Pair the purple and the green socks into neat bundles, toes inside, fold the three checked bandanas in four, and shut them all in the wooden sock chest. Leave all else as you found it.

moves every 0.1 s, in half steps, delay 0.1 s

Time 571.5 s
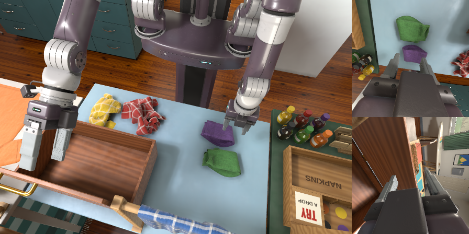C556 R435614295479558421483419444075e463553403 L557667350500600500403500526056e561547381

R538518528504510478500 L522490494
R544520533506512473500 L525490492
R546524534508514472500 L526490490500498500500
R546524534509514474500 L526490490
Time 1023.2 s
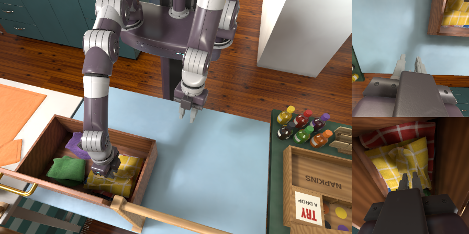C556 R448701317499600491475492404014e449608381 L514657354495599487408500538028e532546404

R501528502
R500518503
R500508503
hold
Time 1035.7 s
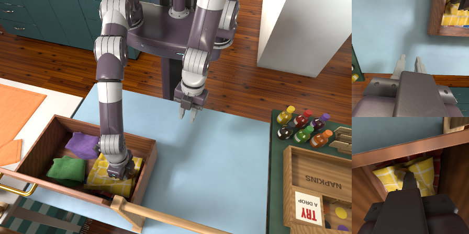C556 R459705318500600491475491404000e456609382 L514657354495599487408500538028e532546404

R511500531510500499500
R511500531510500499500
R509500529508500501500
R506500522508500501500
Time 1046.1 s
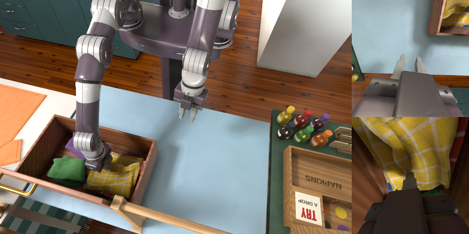C556 R436710327500600499475499403000e442610383 L514657354495599487408500538028e532546404

hold
R500500503
hold
R501500502
hold
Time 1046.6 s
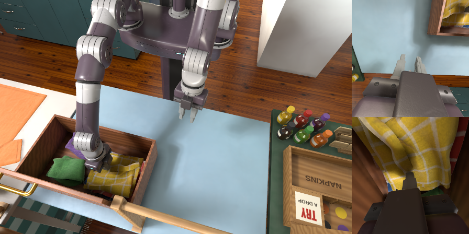C556 R436711327500600498475498403000e442610383 L514657355495599487408500538028e532546404

hold
R500498503
hold
R500500503
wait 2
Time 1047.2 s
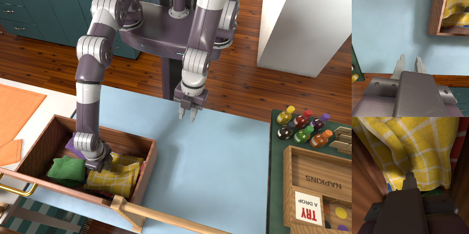C556 R436711327500600498475498403000e442610383 L514657355495599487408500538028e532546404

hold
hold
R500500503
R500502503
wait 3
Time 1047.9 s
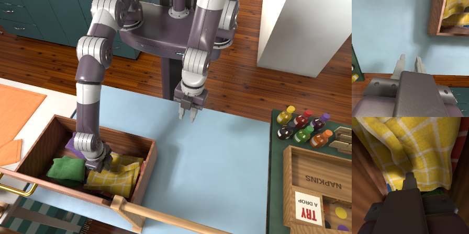C556 R436712327500600498475498403000e442611383 L514657355495599487408500538028e532546404

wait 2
R501500504
R504502510
R503502516
R503500519501500502500
R504500520503500500500
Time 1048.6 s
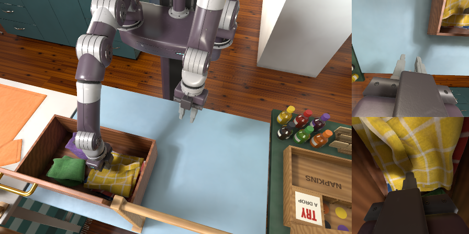C556 R437712330500600498475498403000e442608383 L514657355495599487408500538028e532546404

R503500516
R502500511
R502502509503500500500
hold
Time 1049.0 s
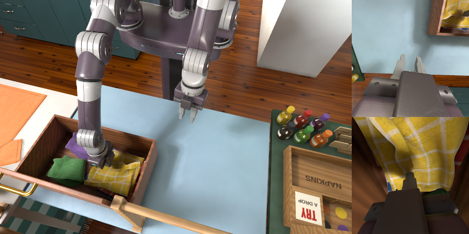C556 R437712331500600500475499403000e443607383 L514657355495599487408500538028e532546404

R500500503
hold
hold
R501494504
R501488504
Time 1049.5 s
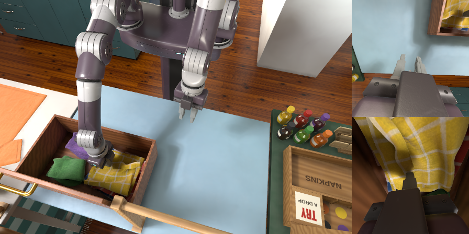C556 R437712332500600500475500403000e443607383 L514657355495599487408500538028e532546404

R500474503
R499460498
R499454498
R498454494497500500500
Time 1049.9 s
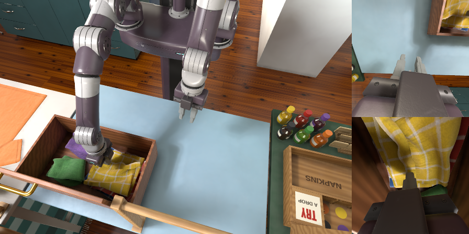C556 R437706332500600500475500403000e443603383 L514657354495599487408500538028e532546404

R495458485496500501500
R493464474493500501500
R491480465491500502500
R488494465490500501500
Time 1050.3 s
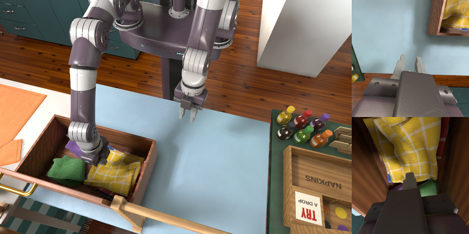C556 R436698326499600495475495403000e442598384 L514657355495599487408500538028e532546404

R492500473493500501500
R496500483496500501500
R499500493497500500500
hold
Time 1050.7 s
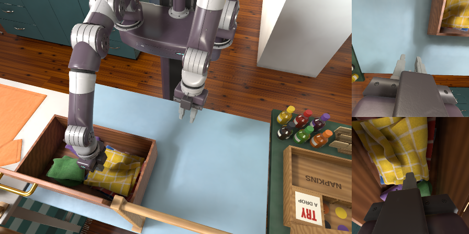C556 R435698321499600492475492403000e442601383 L514657354495599487408500538028e532546404

R500498503
hold
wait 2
R504498502
R508500501
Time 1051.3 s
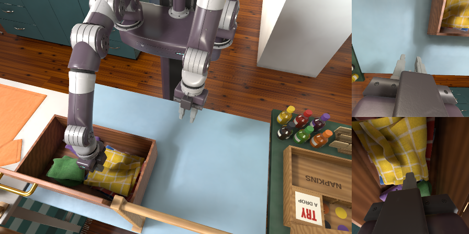C556 R435698322499600492475492404000e442601383 L514657354495599487408500538028e532546404

R514502498
R519506497
R522508494
R523510496
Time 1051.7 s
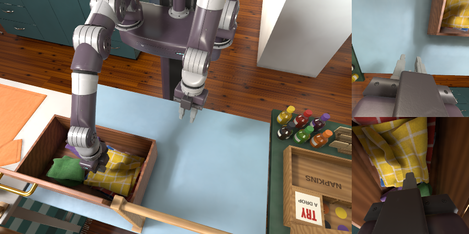C556 R438700321499600492475492404000e444603382 L514657355495599487408500538028e532546404

R521514497
R517516498
R513520499
R510522502
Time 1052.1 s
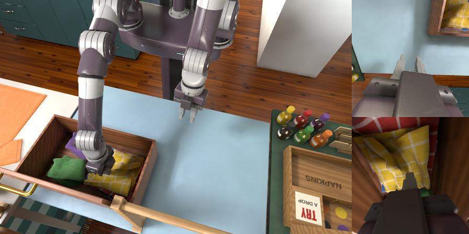C556 R442703320499600492475492404000e446607382 L514657355495599487408500538028e532546404

R510524505502500499500
R508520509504500499500
R506514516507500499500
R507506523510500499500
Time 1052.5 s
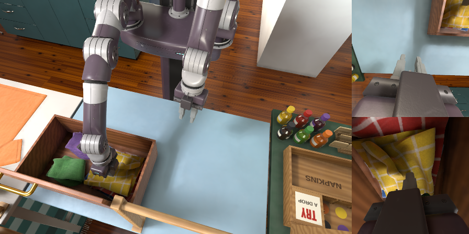C556 R444708321499600494475494403000e447612382 L514657354495599487408500538028e532546404

R508500527510500499500
R508498530507500499500
R506498532507500499500
R506498532510500499500
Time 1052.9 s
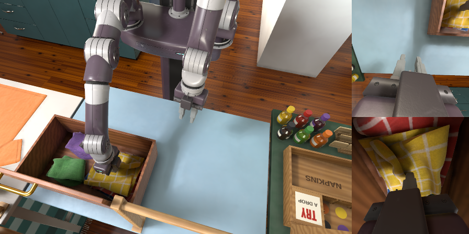C556 R445709326500600500475500403000e448609382 L514657354495599487408500538028e532546404

R505500530
R504498526507500499500
R504498520
R503498513503500500500
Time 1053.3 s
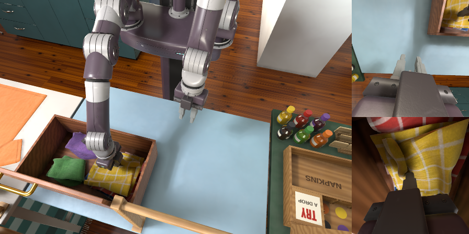C556 R446709331500600505475505403000e448607382 L514657355495599487408500538028e532546404

R501498507
hold
hold
R500498503
R501498504
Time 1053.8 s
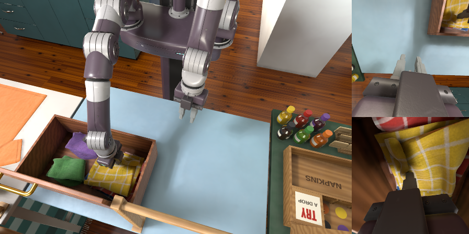C556 R446709333500600507475506403000e448607382 L514657354495599487408500538028e532546404

R502498509502500499500
R505496515
R506486522
R505474524
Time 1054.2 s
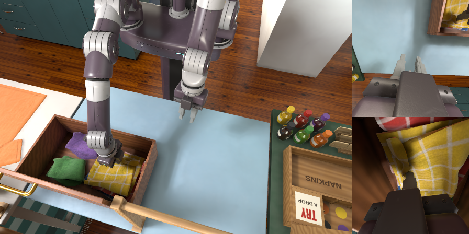C556 R447708335500600507475507403000e448603383 L514658354495599487408500538028e532546404

R500462518
R495454510498500501500
R487452501496500501500
R479454497493500501500e488454505 Le499502498
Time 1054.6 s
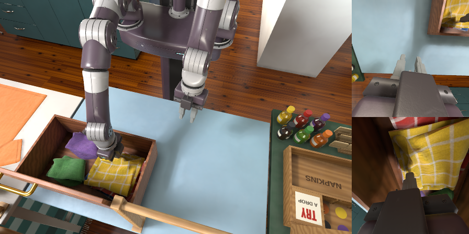C556 R447702337500600506475506403000e448596384 L514657355495599487408500538028e532546404

R473458497493500501500
R471460494493500501500
R468462494493500501500
R465462493492500499500
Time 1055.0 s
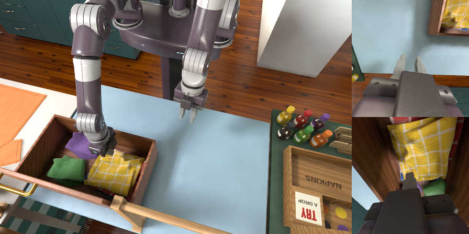C556 R442693336500600501475501403000e445587385 L514658355495599487408500538028e532546404

R466462495490500501500
R466462495491500502500
R465464496491500502500
R462466496491500502500
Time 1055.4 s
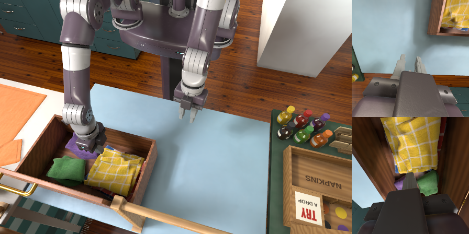C556 R434684334499600494475494403000e440579389 L514657355495599487408500538028e532546404

R462470496491500502500
R466472498493500504500
R474480501494500502500
R484486500496500501500
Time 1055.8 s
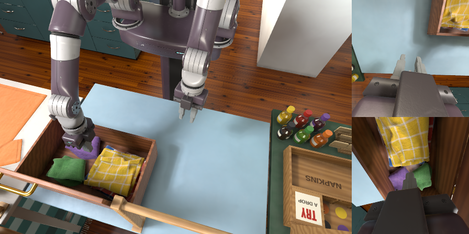C556 R427679333498599488475488404000e438575391 L514657355495599487408500538028e532546404

R493492501
hold
hold
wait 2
R503506503501500502534
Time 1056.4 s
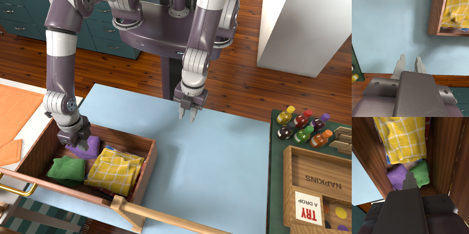C556 R424677333497599486475486404000e437574392 L514657355495599487408500538028e532546404

R505514503503500500500
R512526505504500499500
R517536507507500499500
R518546508509500498500
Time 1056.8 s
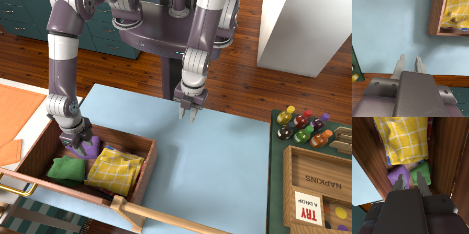C556 R426681333497599489475489404034e437578390 L514657355495599487408500538028e532546404

R518548506509500498500
R517550507509500498500
R512550505506500498500
R510552505504500499500
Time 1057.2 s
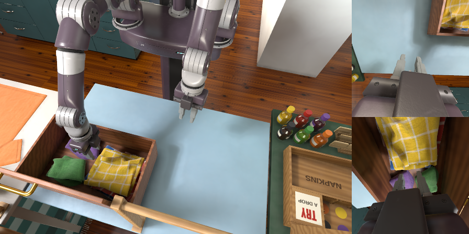C556 R430692334499600496475496403034e438588386 L514657354495599487408500538028e532546405

R508552503504500499500
R507548505
R505544503502500499500
R504532502
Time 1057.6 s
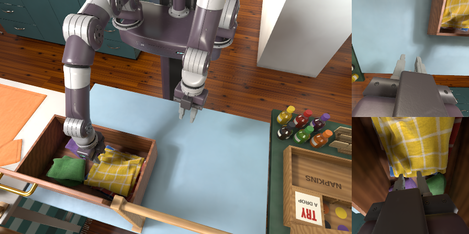C556 R431702335500600499475499403034e439596384 L514657355495599487408500538028e532546405

R501520502
R500508503
hold
R501498502
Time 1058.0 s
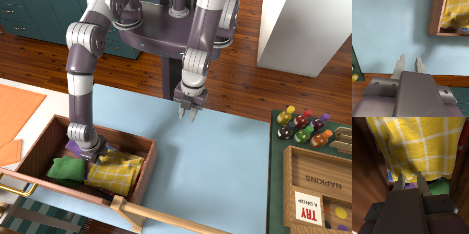C556 R431708335500600500475500403034e439600384 L514657355495599487408500538028e532546405

hold
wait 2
R500498503501500502497
hold
R501498502500500500497
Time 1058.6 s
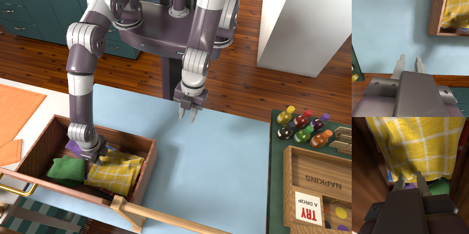C556 R431708335499600500475500403031e439601384 L514657355495599487408500538028e532546404

R501498502500500500497
hold
R500498503500500500497
hold
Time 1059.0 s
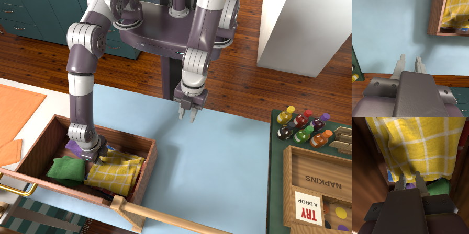C556 R431708335499600500475500403025e439601384 L514657355495599487408500538028e532546404

R500498503500500500497
hold
R501498502500500500497
hold
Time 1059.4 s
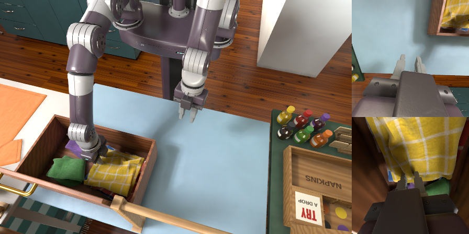C556 R431708335500600500475500403019e439601384 L514657355495599487408500538028e532546405

R501498502499500498497
hold
R498498501500500500497
hold
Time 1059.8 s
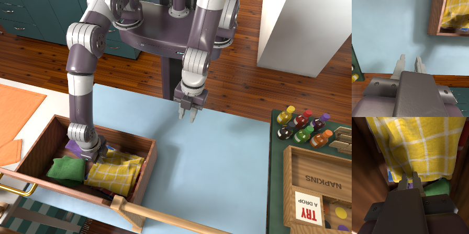C556 R431708335500600500475500403013e439601384 L514657355495599487408500538028e532546404

R500498503500500500497
hold
R501498502500500500497
hold
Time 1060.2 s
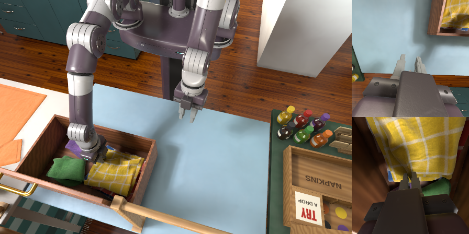C556 R431708335500600500475500403005e439601384 L514657355495599487408500538028e532546405

R501498502500500500497
hold
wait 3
R500498503498500501507
hold
